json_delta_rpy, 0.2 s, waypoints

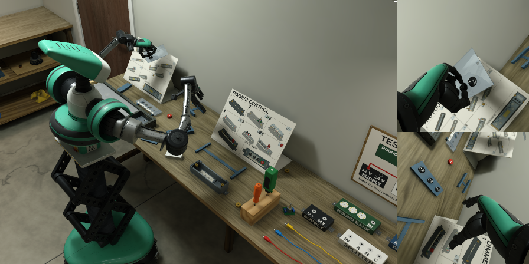R 532 -246 1095, 36 -42 -83, 37 88 -28, 96, tips 15 -12 123, 24 106 124, 6 107 126, -10 40 66, -21 39 60. L 598 279 1165, 35 3 -94, -88 34 -32, 10, tips 18 -29 108, 18 -63 109, 6 -45 63, -10 -43 56, -22 -42 51. Base. Camera -596 -1443 2232, 53 57 -62, 74 -67 2

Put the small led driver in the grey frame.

{"right": {"position": {"x": -26.3, "y": 3.1, "z": -21.5}, "rotation": {"roll": -11.1, "pitch": 7.8, "yaw": 19.3}, "thumb": {"thumb_x": -0.1, "thumb_y": -0.3, "thumb_z": 0.9}, "index": {"index_x": 0.0, "index_y": 0.0, "index_z": 0.2}, "middle": {"middle_x": 0.0, "middle_y": -0.5, "middle_z": 0.2}, "ring": {"ring_x": -0.1, "ring_y": 0.1, "ring_z": 0.0}, "little": {"little_x": 0.3, "little_y": 0.0, "little_z": -0.2}}, "left": {"position": {"x": 0.2, "y": -0.1, "z": 1.0}, "rotation": {"roll": 0.0, "pitch": -0.1, "yaw": 0.0}, "grip": 0.00, "thumb": {"thumb_x": 3.1, "thumb_y": -24.9, "thumb_z": -15.0}, "index": {"index_x": 4.5, "index_y": 23.0, "index_z": -16.4}, "middle": {"middle_x": 0.0, "middle_y": 0.8, "middle_z": 0.6}, "ring": {"ring_x": -0.3, "ring_y": 0.5, "ring_z": 0.1}, "little": {"little_x": 0.7, "little_y": 0.8, "little_z": 0.7}}, "base": {"forward": 0.0, "left": 0.1, "turn_left": 0.0}}
